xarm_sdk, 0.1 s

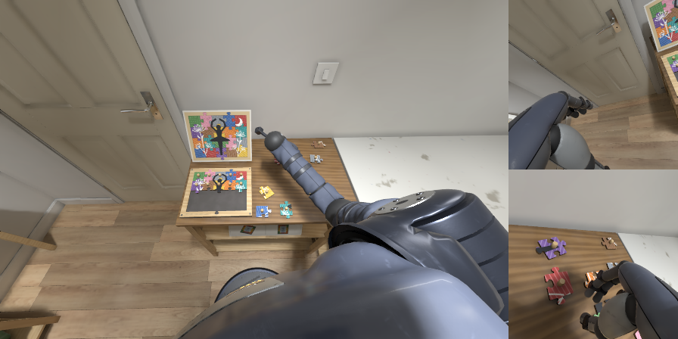R 517 -380 70, -1 0 -100, 28 -96 -1, 22, tips 15 28 124, 24 65 125, 6 65 125, -9 40 66, -21 39 59. L 351 355 386, 0 0 -100, -100 0 0, 96, tips 15 12 123, 21 -106 124, 4 -106 125, -13 -107 122, -28 -104 102. Base. Head -26 54. Camera 116 -32 698, 53 -26 -81, -44 -90 0
right.set_servo_cartesian([516.8, -380.4, 69.8, -179.7, 0.2, 16.1])
right.set_gripper_position(192)
right.move_thumb(15.1, 28.3, 124.2)
right.move_index(24.1, 64.9, 125.2)
right.move_middle(6.1, 65.1, 125.0)
right.move_ring(-9.5, 40.2, 65.7)
right.move_little(-21.4, 39.4, 59.2)
left.set_servo_cartesian([350.6, 355.3, 385.6, 180.0, 0.0, -90.0])
left.set_gripper_position(850)
left.move_thumb(15.0, 12.0, 123.1)
left.move_index(21.1, -105.7, 124.2)
left.move_middle(4.0, -106.2, 125.3)
left.move_ring(-12.5, -106.9, 121.5)
left.move_little(-28.1, -104.4, 102.2)
base.move(0.0, 0.0, 0.0)
head.move(-25.9, 54.0)

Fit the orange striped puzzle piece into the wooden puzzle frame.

right.set_servo_cartesian([517.7, -434.1, 61.7, -180.0, -0.2, 7.1])
right.set_gripper_position(191)
right.move_thumb(15.2, 28.2, 124.2)
right.move_middle(6.1, 64.7, 125.0)
right.move_ring(-9.5, 40.2, 65.1)
right.move_little(-21.2, 39.4, 59.3)
left.set_servo_cartesian([350.9, 355.7, 385.4, 180.0, 0.0, -90.0])
base.move(-0.1, -0.1, 0.0)
